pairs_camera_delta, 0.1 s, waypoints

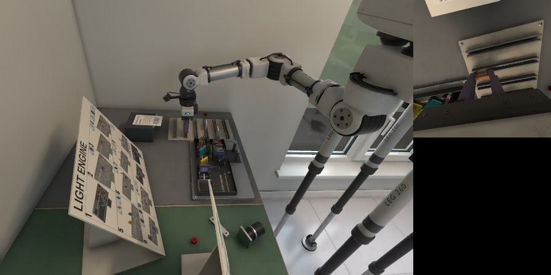R -91 -44 944, -10 79 60, -10 -61 79, 29. Base. Camera 1389, 10 -79 -60

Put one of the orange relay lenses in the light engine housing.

position x=+10 y=-50 z=-47 rotation rx=+0.5 ry=-4.6 rz=-3.4 grip=-29 | base forward=+0 left=+0 turn_left=+0.0
